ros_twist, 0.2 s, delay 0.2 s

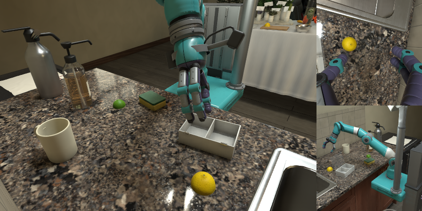R 560 306 200, 27 44 -86, 91 18 38, 66, tips 0 -40 122, 10 40 123, -10 40 123. Camera 829 437 389, -65 -56 -52, -64 77 -4

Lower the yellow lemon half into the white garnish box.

twist: {linear: {x: 0.014, y: -0.001, z: -0.181}, angular: {x: -0.05, y: 0.41, z: -0.38}}
gripper: {position: 0.066}
thumb: {thumb_x: 0.000, thumb_y: 0.000, thumb_z: 0.000}
index: {index_x: 0.000, index_y: 0.000, index_z: 0.000}
middle: {middle_x: 0.000, middle_y: 0.000, middle_z: 0.000}
